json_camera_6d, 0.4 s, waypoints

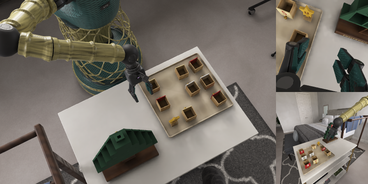R 20 6 1437, 26 72 65, -88 46 -15, 66. Base. Camera 1491, -6 -41 -91
{"arm": {"position": [0.020, 0.006, 1.437], "rotation": [0.406, 0.528, -0.746, -0.876, 0.458, -0.153], "gripper": 0.066}, "base": [0.000, 0.000, 0.000]}

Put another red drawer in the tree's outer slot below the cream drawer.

{"arm": {"position": [0.123, -0.079, 1.504], "rotation": [0.424, 0.521, -0.740, -0.863, 0.481, -0.156], "gripper": 0.066}, "base": [0.000, 0.000, 0.000]}
